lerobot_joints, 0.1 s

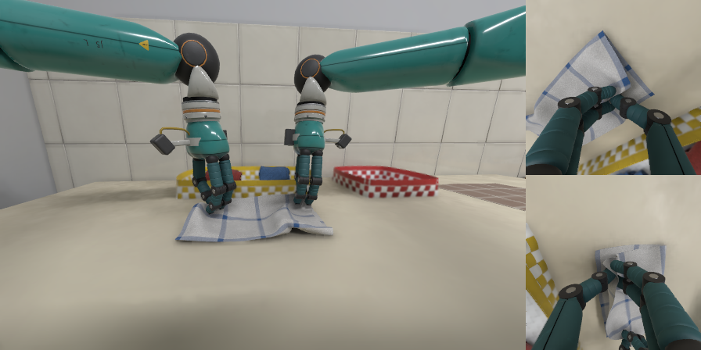R joints 107 54 -71 92 97 -89 -117, 523 -104 816, -12 7 -99, -99 1 12, 0, tips 0 -5 146, 12 4 147, -12 3 147. L joints 109 53 -74 104 -91 84 122, 500 71 813, 3 -5 -100, 69 73 -1, 0, tips 0 5 143, 12 -5 145, -12 -4 145. Torso joints 360. Base. Head -3 12. Camera 185 -5 934, 98 -5 -21, -5 -100 0
{"right_j1.pos": 106.9, "right_j2.pos": 53.5, "right_j3.pos": -70.6, "right_j4.pos": 92.1, "right_j5.pos": 96.8, "right_j6.pos": -89.5, "right_j7.pos": -117.1, "right_grip.pos": 0, "right_thumb_x.pos": 0.0, "right_thumb_y.pos": -5.1, "right_thumb_z.pos": 145.7, "right_index_x.pos": 11.5, "right_index_y.pos": 4.0, "right_index_z.pos": 147.2, "right_middle_x.pos": -11.5, "right_middle_y.pos": 3.0, "right_middle_z.pos": 147.1, "left_j1.pos": 109.1, "left_j2.pos": 53.1, "left_j3.pos": -73.8, "left_j4.pos": 104.4, "left_j5.pos": -91.4, "left_j6.pos": 84.4, "left_j7.pos": 122.3, "left_grip.pos": 0, "left_thumb_x.pos": 0.0, "left_thumb_y.pos": 4.8, "left_thumb_z.pos": 143.1, "left_index_x.pos": 11.5, "left_index_y.pos": -4.7, "left_index_z.pos": 144.8, "left_middle_x.pos": -11.5, "left_middle_y.pos": -4.2, "left_middle_z.pos": 145.2, "t1.pos": 359.6, "forward.pos": 0.0, "left.pos": 0.0, "turn_left.pos": 0.0, "pan.pos": -2.9, "tilt.pos": 12.1}

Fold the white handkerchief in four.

{"right_j1.pos": 106.8, "right_j2.pos": 52.9, "right_j3.pos": -70.8, "right_j4.pos": 90.7, "right_j5.pos": 97.0, "right_j6.pos": -90.1, "right_j7.pos": -117.9, "right_grip.pos": 0, "right_thumb_x.pos": 0.0, "right_thumb_y.pos": 15.4, "right_thumb_z.pos": 134.2, "right_index_x.pos": 11.5, "right_index_y.pos": -12.5, "right_index_z.pos": 138.8, "right_middle_x.pos": -11.5, "right_middle_y.pos": -12.6, "right_middle_z.pos": 139.1, "left_j1.pos": 111.9, "left_j2.pos": 51.0, "left_j3.pos": -75.7, "left_j4.pos": 106.0, "left_j5.pos": -94.2, "left_j6.pos": 87.9, "left_j7.pos": 126.9, "left_grip.pos": 0, "left_thumb_x.pos": 0.0, "left_thumb_y.pos": -11.9, "left_thumb_z.pos": 133.7, "left_index_x.pos": 11.5, "left_index_y.pos": 8.5, "left_index_z.pos": 138.4, "left_middle_x.pos": -11.5, "left_middle_y.pos": 9.3, "left_middle_z.pos": 138.5, "t1.pos": 359.6, "forward.pos": 0.1, "left.pos": 0.1, "turn_left.pos": 0.0, "pan.pos": -2.9, "tilt.pos": 12.1}
